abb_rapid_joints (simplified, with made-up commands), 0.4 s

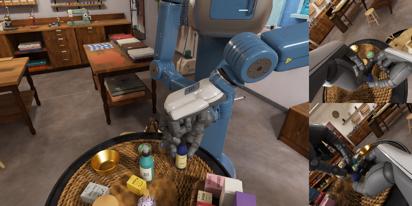R joints 4 10 -45 98 111 84 -12, 681 -131 1097, 97 0 -23, -1 -100 -1, 27, tips 21 41 176, 34 88 179, 8 89 178, -14 60 80, -31 60 72. L joints 76 20 -95 87 92 -46 -25, 688 -127 1161, 0 1 -100, -6 100 1, 12, tips 22 -50 176, 34 -83 178, 8 -83 177, -15 -61 79, -31 -59 72. Torso joints 709. Camera 1130 -97 1536, -83 -22 -51, -24 97 -2
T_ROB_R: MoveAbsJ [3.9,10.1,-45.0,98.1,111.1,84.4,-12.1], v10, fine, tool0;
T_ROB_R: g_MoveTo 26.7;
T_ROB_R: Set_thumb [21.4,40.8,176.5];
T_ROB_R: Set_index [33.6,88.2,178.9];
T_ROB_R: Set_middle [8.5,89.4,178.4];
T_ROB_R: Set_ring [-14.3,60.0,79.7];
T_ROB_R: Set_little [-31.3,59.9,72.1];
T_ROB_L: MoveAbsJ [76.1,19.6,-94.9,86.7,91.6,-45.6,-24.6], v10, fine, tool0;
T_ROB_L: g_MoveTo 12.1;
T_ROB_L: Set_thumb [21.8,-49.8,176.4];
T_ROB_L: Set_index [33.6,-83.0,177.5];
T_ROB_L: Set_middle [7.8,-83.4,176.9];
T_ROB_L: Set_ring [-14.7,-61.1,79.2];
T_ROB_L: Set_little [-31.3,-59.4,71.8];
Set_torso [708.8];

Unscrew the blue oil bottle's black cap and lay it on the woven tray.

T_ROB_R: MoveAbsJ [3.9,10.0,-45.0,98.2,111.1,84.5,-12.3], v10, fine, tool0;
T_ROB_R: g_MoveTo 11.8;
T_ROB_R: Set_thumb [24.5,70.8,166.5];
T_ROB_R: Set_index [31.0,71.1,173.3];
T_ROB_R: Set_middle [7.9,75.2,172.6];
T_ROB_R: Set_ring [-14.7,60.4,79.6];
T_ROB_R: Set_little [-30.7,59.9,71.8];
T_ROB_L: MoveAbsJ [79.2,21.3,-100.2,95.3,66.6,-41.3,18.2], v100, fine, tool0;
T_ROB_L: g_MoveTo 0.4;
T_ROB_L: Set_thumb [27.3,-78.9,166.1];
T_ROB_L: Set_index [30.4,-67.2,171.9];
T_ROB_L: Set_middle [7.6,-71.9,171.3];
T_ROB_L: Set_ring [-15.0,-61.6,78.9];
T_ROB_L: Set_little [-30.6,-59.4,71.7];
Set_torso [707.8];
